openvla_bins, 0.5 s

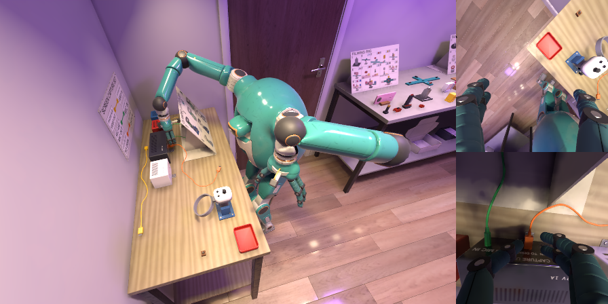R -330 -69 1195, 8 74 66, 40 59 -70, 26, tips 0 -22 145, 12 21 147, -12 21 147. L 161 120 643, 7 72 69, -83 -35 44, 126, tips 0 75 145, 12 -74 147, -12 -74 147. Base. Camera 837, -7 -72 -69

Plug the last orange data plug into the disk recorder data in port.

155 171 75 141 194 190 56 128 128 128 128 128 128 128 128 128 128 128 128 128 128 128 255 128 128 128 128 128 128 128 128 128 128 128 128
